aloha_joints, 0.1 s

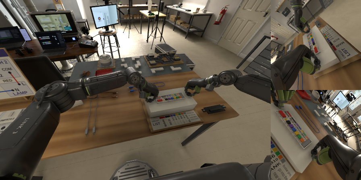R joints 93 86 -104 101 96 -43 -13, 455 -423 96, 0 0 -100, 91 41 0, 9, tips 14 30 124, 16 64 125, 6 44 64, -10 42 57, -22 41 52. L joints 80 5 -88 80 87 -53 -11, 443 -162 95, 1 0 -100, -9 100 0, 9, tips 16 -30 124, 15 -64 125, 7 -44 63, -9 -41 57, -22 -41 51. Torso joints 445. Camera 102 -17 564, 68 -11 -73, -16 -99 0
[1.400, 0.079, -1.543, 1.400, 1.514, -0.918, -0.200, 0.09, 0.016, -0.030, 0.124, 0.015, -0.064, 0.125, 0.007, -0.044, 0.063, -0.009, -0.041, 0.057, -0.022, -0.041, 0.051, 1.616, 1.501, -1.811, 1.766, 1.675, -0.743, -0.230, 0.09, 0.014, 0.030, 0.124, 0.016, 0.064, 0.125, 0.006, 0.044, 0.064, -0.010, 0.042, 0.057, -0.022, 0.041, 0.052, 0.445]

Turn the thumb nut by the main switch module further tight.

[1.374, 0.043, -1.498, 1.289, 1.673, -1.001, -0.542, 0.00, 0.017, -0.055, 0.115, 0.019, -0.040, 0.116, 0.007, -0.045, 0.062, -0.010, -0.043, 0.056, -0.022, -0.042, 0.050, 1.611, 1.512, -1.816, 1.882, 1.296, -0.760, 0.360, 0.00, 0.018, 0.055, 0.116, 0.019, 0.040, 0.116, 0.006, 0.045, 0.063, -0.010, 0.042, 0.056, -0.021, 0.041, 0.051, 0.447]
